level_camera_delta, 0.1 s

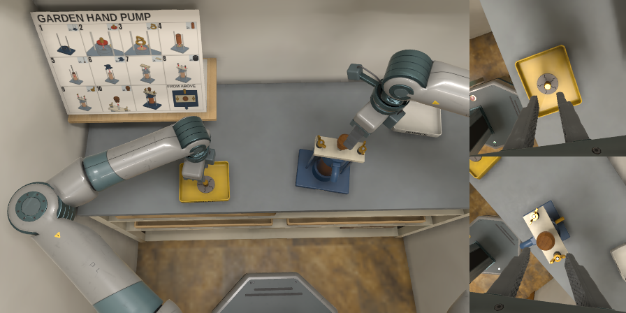R 302 799 355, -1 100 0, 73 0 69, 60. L -97 979 320, 0 100 0, 16 0 99, 32. Base. Camera 1916, 0 94 35, 100 0 0

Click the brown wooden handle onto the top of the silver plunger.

R549472478500500500500 L500500500 B500500500
